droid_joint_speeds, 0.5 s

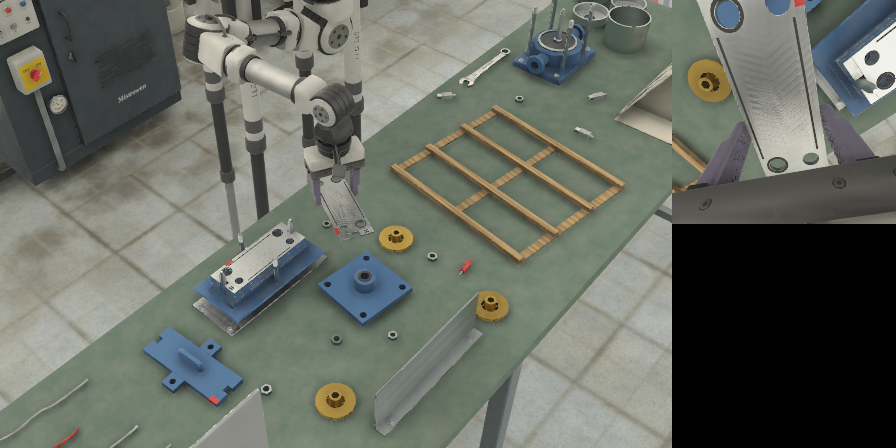R joints 82 109 -86 102 -70 90 32, 668 -233 153, 0 1 -100, -20 -98 -1, 69. Torso joints 613. Base. Camera 1719 -847 1280, -61 36 -71, 52 85 -2

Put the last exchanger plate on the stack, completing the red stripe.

[0.07, 0.05, -0.21, -0.47, 0.02, -0.03, 0.78, 0.46, 0.000, 0.000, 0.000, 0.000]
